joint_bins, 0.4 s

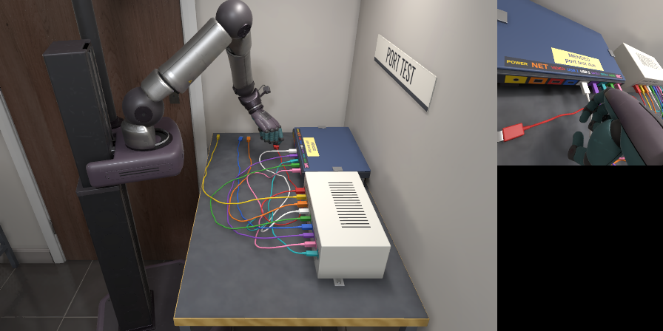R joints 1 51 41 109 97 -68 -34, 487 128 61, 2 1 -100, 56 -83 0, 7, tips 18 32 106, 18 63 108, 6 43 74, -10 40 66, -21 39 60. Torso joints 696. Base. Camera 104 -1018 710, 21 82 -52, 97 -26 -1

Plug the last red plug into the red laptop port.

135 132 121 137 68 168 90 19 128 128 128 128 128 128 128 128 128 128 128 128 128 128 128 127 128 128 128
